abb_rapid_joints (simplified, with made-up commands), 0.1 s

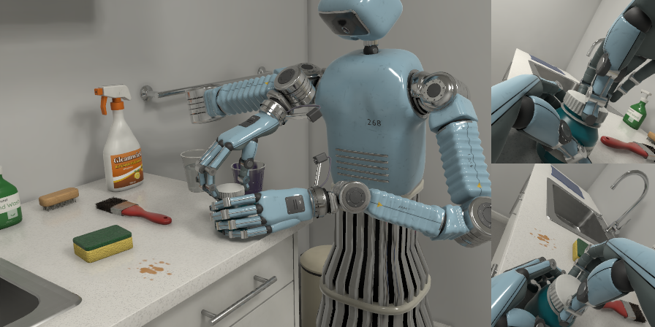R joints 85 42 -58 115 42 -115 97, 559 -59 89, 0 1 -100, 92 -40 0, 52, tips 15 67 128, 24 136 127, 6 135 126, -11 130 123, -28 148 106. L joints 31 31 -31 112 26 -26 82, 564 -65 39, 0 -94 -34, -98 7 -19, 68, tips 16 -49 129, 25 -133 128, 6 -133 128, -11 -131 122, -27 -130 106. Torso joints 328. Camera 1334 596 420, -75 -60 -27, -62 79 -4
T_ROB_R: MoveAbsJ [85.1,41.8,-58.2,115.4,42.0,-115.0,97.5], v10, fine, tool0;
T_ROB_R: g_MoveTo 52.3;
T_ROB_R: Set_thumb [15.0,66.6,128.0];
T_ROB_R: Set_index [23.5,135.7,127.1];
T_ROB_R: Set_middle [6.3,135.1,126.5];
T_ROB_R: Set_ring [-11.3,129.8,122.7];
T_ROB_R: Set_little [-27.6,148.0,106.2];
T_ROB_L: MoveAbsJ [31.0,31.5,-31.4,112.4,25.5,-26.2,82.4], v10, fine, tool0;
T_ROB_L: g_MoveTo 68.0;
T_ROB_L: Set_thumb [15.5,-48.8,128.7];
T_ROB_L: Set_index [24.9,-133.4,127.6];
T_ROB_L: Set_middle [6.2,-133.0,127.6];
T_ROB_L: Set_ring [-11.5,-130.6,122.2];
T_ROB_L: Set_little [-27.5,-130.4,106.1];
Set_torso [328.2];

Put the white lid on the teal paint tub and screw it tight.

T_ROB_R: MoveAbsJ [102.0,36.6,-77.3,101.4,59.9,-115.8,122.6], v800, fine, tool0;
T_ROB_R: g_MoveTo 37.4;
T_ROB_R: Set_thumb [17.8,81.6,125.2];
T_ROB_R: Set_index [21.9,124.4,128.3];
T_ROB_R: Set_middle [6.4,123.0,126.2];
T_ROB_R: Set_ring [-11.3,130.4,123.0];
T_ROB_R: Set_little [-28.0,148.7,106.2];
T_ROB_L: MoveAbsJ [31.0,31.3,-31.4,112.3,25.4,-26.3,82.3], v10, fine, tool0;
T_ROB_L: g_MoveTo 53.2;
T_ROB_L: Set_thumb [16.1,-62.1,128.5];
T_ROB_L: Set_index [23.8,-118.4,127.7];
T_ROB_L: Set_middle [6.3,-125.2,127.3];
T_ROB_L: Set_ring [-11.2,-127.3,122.3];
T_ROB_L: Set_little [-27.5,-130.2,106.2];
